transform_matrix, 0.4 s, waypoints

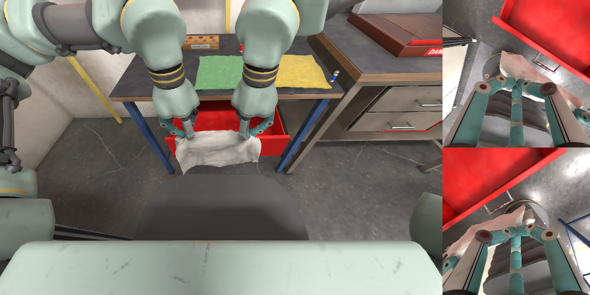R 358 -83 880, 0 -1 -100, -86 -51 0, 0, tips 0 -8 144, 10 4 143, -5 2 144. L 358 79 880, 0 0 -100, 87 -50 0, 1, tips 0 8 145, 11 -5 145, -5 -2 144. Base. Head 0 55. Camera 97 -17 1189, 57 1 -82, 0 -100 -1
right matrix: 0.505 -0.863 -0.003 0.358 -0.863 -0.505 -0.005 -0.083 0.003 0.005 -1.000 0.880; gripper: 0.000; thumb: 0.000 -0.008 0.144; index: 0.010 0.004 0.143; middle: -0.005 0.002 0.144
left matrix: 0.496 0.868 -0.003 0.358 0.868 -0.496 -0.005 0.079 -0.006 0.000 -1.000 0.880; gripper: 0.001; thumb: 0.000 0.008 0.145; index: 0.011 -0.005 0.145; middle: -0.005 -0.002 0.144
base: 0.000 0.000 0.000
head: -0.002 0.961

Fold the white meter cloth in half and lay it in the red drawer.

right matrix: 0.506 -0.863 -0.002 0.364 -0.863 -0.506 -0.006 -0.084 0.004 0.005 -1.000 0.843; thumb: 0.000 0.003 0.138; index: -0.003 -0.002 0.137; middle: 0.010 -0.006 0.134
left matrix: 0.503 0.864 -0.004 0.363 0.864 -0.503 0.005 0.079 0.003 -0.006 -1.000 0.843; gripper: 0.000; thumb: 0.000 -0.003 0.138; index: -0.005 0.003 0.135; middle: 0.008 0.005 0.135
